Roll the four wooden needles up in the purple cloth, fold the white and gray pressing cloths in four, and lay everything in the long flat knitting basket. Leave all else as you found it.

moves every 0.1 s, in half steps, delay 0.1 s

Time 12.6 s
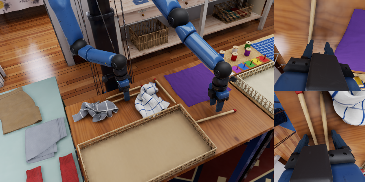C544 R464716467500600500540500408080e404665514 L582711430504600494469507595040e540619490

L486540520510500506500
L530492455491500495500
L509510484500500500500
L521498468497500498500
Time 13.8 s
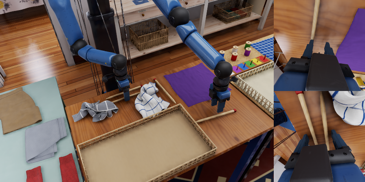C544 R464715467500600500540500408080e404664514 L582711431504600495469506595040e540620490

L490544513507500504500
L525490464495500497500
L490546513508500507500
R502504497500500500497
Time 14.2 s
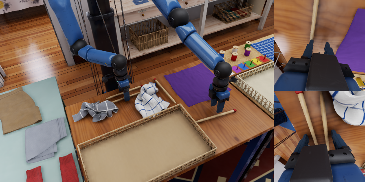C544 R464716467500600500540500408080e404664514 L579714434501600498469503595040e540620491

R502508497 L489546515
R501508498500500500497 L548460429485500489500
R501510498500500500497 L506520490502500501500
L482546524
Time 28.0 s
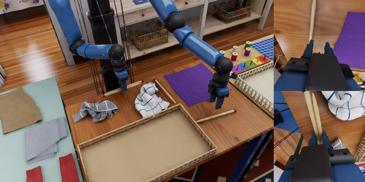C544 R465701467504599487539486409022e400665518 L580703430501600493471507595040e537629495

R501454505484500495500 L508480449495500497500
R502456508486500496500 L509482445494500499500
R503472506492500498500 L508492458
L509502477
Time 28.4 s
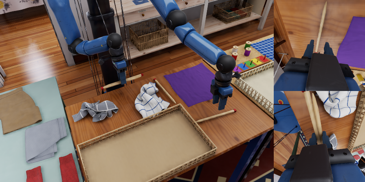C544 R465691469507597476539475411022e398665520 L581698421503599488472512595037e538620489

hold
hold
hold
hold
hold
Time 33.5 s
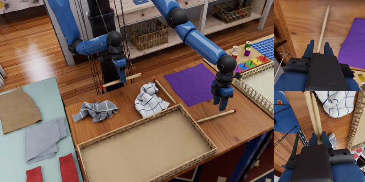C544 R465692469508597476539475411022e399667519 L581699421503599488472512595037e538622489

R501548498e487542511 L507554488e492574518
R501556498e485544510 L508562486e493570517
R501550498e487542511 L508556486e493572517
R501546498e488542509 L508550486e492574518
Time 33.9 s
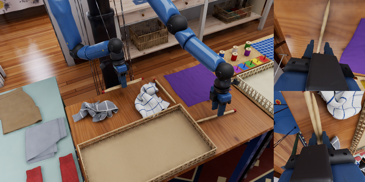C544 R465703469507597476539475411022e398677520 L581710421503599488472512595037e538631489

R501538498e492542507 L508544486e491576520
R501524498e494536506 L508530486e490574522
Le490554522
hold
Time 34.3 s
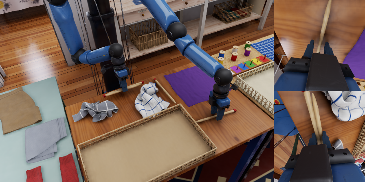C544 R465708469508597476539475411022e399684520 L581715421503599488472512595037e538639489

hold
hold
hold
hold
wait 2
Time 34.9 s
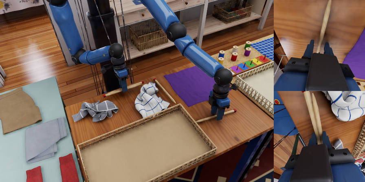C544 R465708469508597476539475411022e399683520 L581715421503599488472512595037e538638489

L505512491500502500496
L502514492499502497493
L502514492
L503512490498500499500
L506510490498500499493
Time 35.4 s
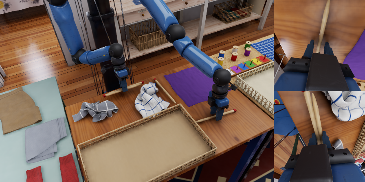C544 R465708469508597476539475411022e399683520 L580716421504599488473513595030e536642491

L506510490500500500493
L506508490500500500493
L505508491500500500493
L505508491500500500495
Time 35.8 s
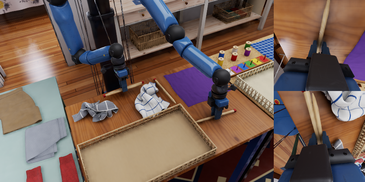C544 R465708469508597476539475411022e399683520 L580716421504599487473514595016e536642491

L506508490500500500493
hold
L505510491502500501496
hold
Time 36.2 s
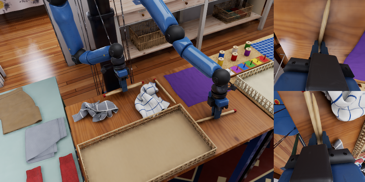C544 R465708469508597476539475411022e399683520 L580716421504599487473514595011e536642491

L506510490500500500496
hold
hold
hold
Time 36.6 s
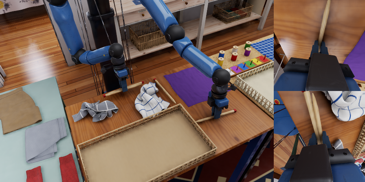C544 R465708469508597476539475411022e399683520 L580716421504599487473514595011e536642491

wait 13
R502496497e489492507 L506502490e492520518
R502480497e489478507 L506486490e492504518
R501464498e489464507 L506470490e492492518
R501456498e492460507 L505458491e492488518
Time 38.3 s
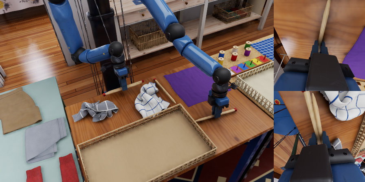C544 R465703469508597476539475411022e399679519 L580712421504599487473514595011e536638491

R501454498e492458507 L505456491e491488520
R501456498e491458508 L505460491e492488518
R501462498e488460509 L506466490e492486518
R501472498e485460510 L506476490e493484517
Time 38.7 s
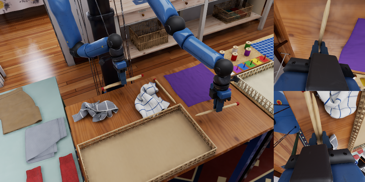C544 R465693469508597475539474411022e399669519 L580701421504599487473514595011e536628491

R499488497e484474512 L506492490e493496517
hold
hold
hold
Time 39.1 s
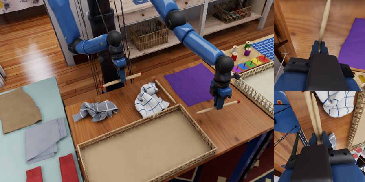C544 R465691469508597476539475411022e398665520 L580699421504599487473514595011e537624491

hold
hold
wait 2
L502508533503498502500
L496508574505496503500
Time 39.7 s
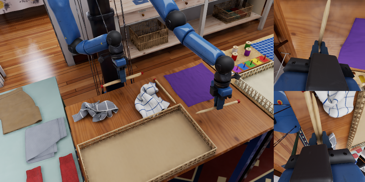C544 R465691469508597476539475411022e398665520 L580698422504599487473514595011e535628494

L493512593505494503500
L491510592507494504500
R501502498 L492514586508494502500
L493516577508494502500
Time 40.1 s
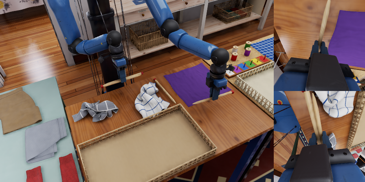C544 R465691470508597476539475411022e399665520 L578700442503600491469509594011e529646510

L494518570507494504500
L493520563507494504500
L494520554508494502500
L494520547506494501500
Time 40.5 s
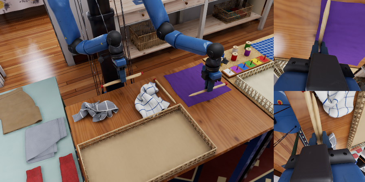C544 R465691469508597476539475411022e399665519 L576703459501600497464503593011e525653519

L496520539506494501500
L495522532507494504500
L494524522
L495528516
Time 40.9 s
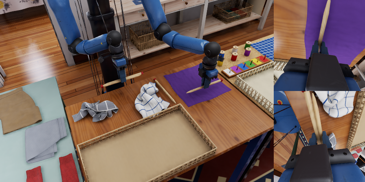C544 R465691469508597476539475411022e399665519 L575707467499600500460499592011e523655524

L497530512
L498532508
L500528504
L501522498
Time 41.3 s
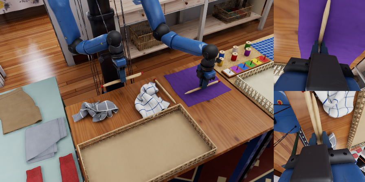C544 R465691469508597476539475411022e399665519 L574712470499600500460499592011e522657526

L502518497
L502516497
hold
hold
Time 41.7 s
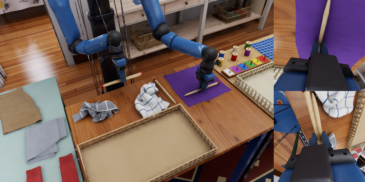C544 R465691469508597476539475411022e399665519 L574715470499600500460499592011e522657526

hold
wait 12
L502506497
hold
L502506497500500500510
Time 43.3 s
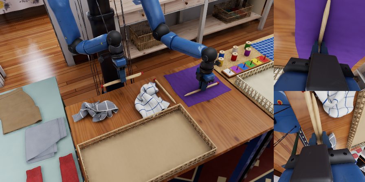C544 R465691469508597476539475411022e399665519 L574715470499600500460499592011e522657526

L502506497500500500506
hold
hold
hold
hold
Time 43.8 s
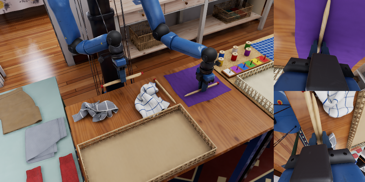C544 R465691469508597476539475411022e399665519 L574716470499600500460499592017e522657526

L501504498500500500507
hold
hold
hold
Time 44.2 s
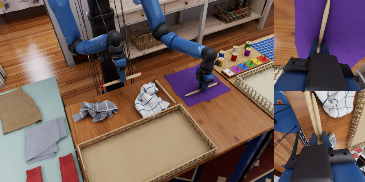C544 R465691469508597476539475411022e399665519 L574716470499600500460500592017e522657526

hold
hold
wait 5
L500480496
L499458497
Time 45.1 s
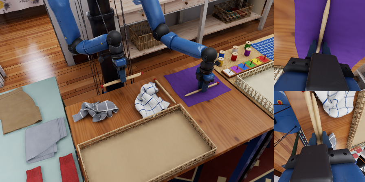C544 R465691469508597476539475411022e399665519 L574714470499600500460499592024e522657526

L498456496
L498468496500498500500
L495482497500486500500
L490492497502472501500
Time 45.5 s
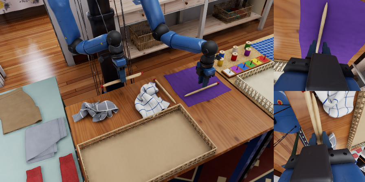C544 R465691469508597476539475411022e399665519 L572705470499600500453500588024e521657526

L486496496502468501500
L483496497500468500500
L477498496500466500500
L472498496500466500503
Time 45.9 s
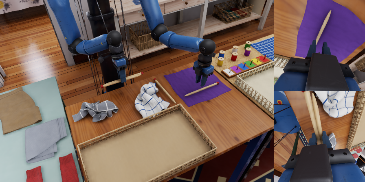C544 R465691469508597476539475411022e399665519 L568704469499600500435500576024e519658527

L469498498500466500500
L467498497500466500500
L465500496502468501500
L462500499502468501500
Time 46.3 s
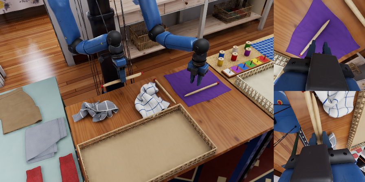C544 R465691469508597476539475411022e399665519 L561702470499600500417499556027e515660529

L460500498500468500500
L459500499499466502500
L457500498499466502500
L455502497500468500500
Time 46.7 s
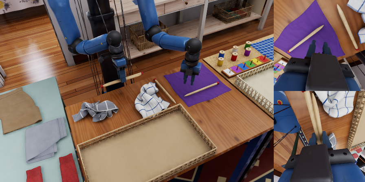C544 R465691469508597476539475411022e399665519 L550701470499600499405500530027e510662532

L455502497500468500500
L457502498502466501500
L457502498502466501500
L456502500500468500500
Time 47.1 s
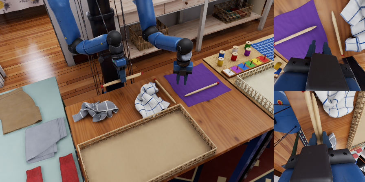C544 R465691469508597476539475411022e399665519 L541701470500600500400500508027e506663535

L459502499499468502500
L462502499499466502500
L462504499500466500500
L464504498500468500500
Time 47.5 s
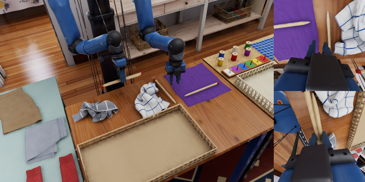C544 R465691469508597476539475411022e399665519 L532701470500600499402500482027e502664539

L468504500502468501500
L472506500502468501500
L475512499499476502500
L477522500499486502500
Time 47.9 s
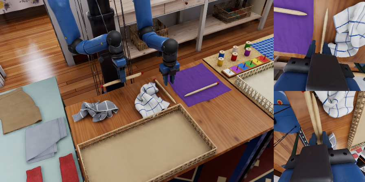C544 R465691469508597476539475411022e399665519 L525702471499600499408499460027e500665541

L479536500500492500500
L481540501500492500500
L489526498
L497512498
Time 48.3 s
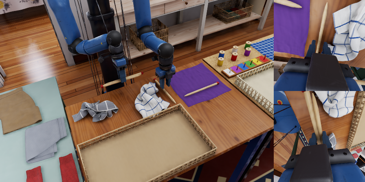C544 R465691469508597476539475411022e399665519 L521708471500600499410499456027e499665544

hold
hold
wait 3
L501502498
hold
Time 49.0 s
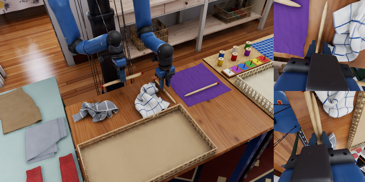C544 R465691469508597476539475411022e399665519 L521708471499600499410499456027e499665544

hold
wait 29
L499518497
L499532497
L499534497
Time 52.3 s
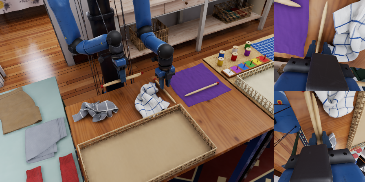C544 R465691469508597476539475411022e399665519 L521710471499600499410499456027e498665544

L499530497500498500500
L499526497
L500520496
L502514497
